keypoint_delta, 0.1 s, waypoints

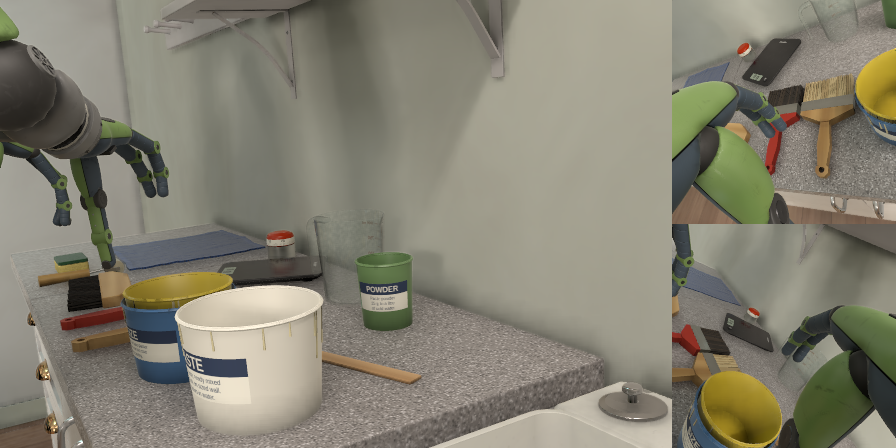R -248 115 810, 11 89 43, 21 -45 87, 118, tips 15 -28 141, 23 110 144, 6 110 144. L -440 125 924, 0 100 0, -55 0 -84, 118, tips 15 27 141, 23 -110 144, 6 -110 144. Camera 331, -1 17 99, 100 8 0

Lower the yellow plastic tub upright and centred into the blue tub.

done
